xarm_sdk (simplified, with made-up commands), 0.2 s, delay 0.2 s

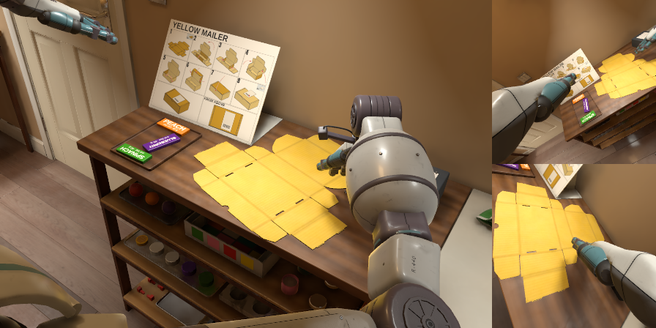R 852 -220 928, -26 -17 -95, 80 51 -31, 34, tips 72 128 92, 37 175 123, 6 190 126. L 597 362 1199, -1 0 -100, -100 2 1, 33, tips 72 -128 91, 37 -174 124, 6 -190 126. Base. Camera 56 -507 1624, 66 47 -59, 59 -81 1
right.set_servo_cartesian([852.3, -219.9, 928.2, -162.1, 0.1, 122.4])
right.set_gripper_position(243)
right.move_thumb(72.0, 127.9, 91.8)
right.move_index(37.4, 174.9, 122.8)
right.move_middle(6.3, 189.7, 126.2)
left.set_servo_cartesian([596.9, 361.6, 1198.8, 179.5, 0.0, -91.2])
left.set_gripper_position(238)
left.move_thumb(72.3, -128.0, 91.4)
left.move_index(37.4, -173.8, 124.1)
left.move_middle(6.2, -189.7, 125.6)
base.move(0.0, 0.0, 0.0)

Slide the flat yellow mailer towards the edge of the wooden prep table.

right.set_servo_cartesian([854.1, -220.9, 907.1, -161.6, 0.1, 121.9])
right.set_gripper_position(240)
right.move_thumb(72.0, 127.8, 91.9)
right.move_index(38.1, 177.7, 119.4)
right.move_middle(6.7, 189.0, 125.9)
left.set_servo_cartesian([656.3, 323.0, 1148.2, 176.1, 0.7, -96.7])
left.set_gripper_position(240)
left.move_thumb(73.2, -127.9, 91.7)
left.move_index(38.0, -177.0, 119.1)
left.move_middle(6.3, -189.9, 125.4)
